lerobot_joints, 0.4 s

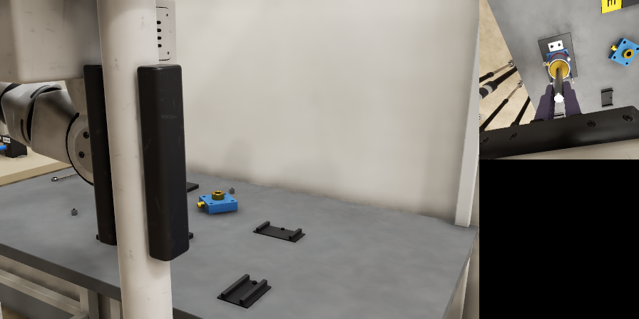R joints -105 103 68 124 67 100 66, 519 232 240, 0 0 -100, 100 0 0, 16. Torso joints 674. Base. Camera -204 -461 430, 82 52 -25, 53 -85 0
{"j1.pos": -104.7, "j2.pos": 103.1, "j3.pos": 68.3, "j4.pos": 124.0, "j5.pos": 66.8, "j6.pos": 99.9, "j7.pos": 65.8, "grip.pos": 14, "t1.pos": 673.9, "forward.pos": 0.0, "left.pos": 0.0, "turn_left.pos": 0.0}

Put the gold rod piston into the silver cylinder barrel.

{"j1.pos": -105.1, "j2.pos": 99.9, "j3.pos": 73.6, "j4.pos": 127.2, "j5.pos": 72.2, "j6.pos": 96.7, "j7.pos": 65.1, "grip.pos": 0, "t1.pos": 674.1, "forward.pos": 0.1, "left.pos": 0.0, "turn_left.pos": 0.0}
